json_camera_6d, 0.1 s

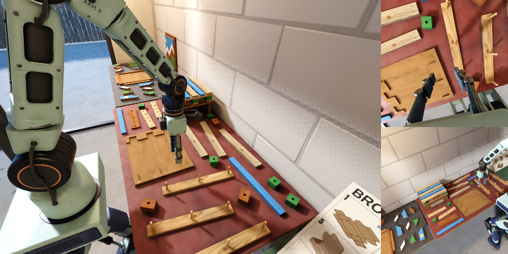R -55 100 711, -1 82 57, 30 55 -78, 58. Base. Camera 630, -1 -81 -59
{"arm": {"position": [-0.055, 0.100, 0.711], "rotation": [0.953, -0.169, 0.252, 0.303, 0.546, -0.781], "gripper": 0.058}, "base": [0.000, 0.000, 0.000]}

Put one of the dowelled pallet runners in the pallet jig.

{"arm": {"position": [-0.016, 0.135, 0.706], "rotation": [0.955, -0.173, 0.240, 0.296, 0.554, -0.778], "gripper": 0.058}, "base": [0.000, 0.000, 0.000]}
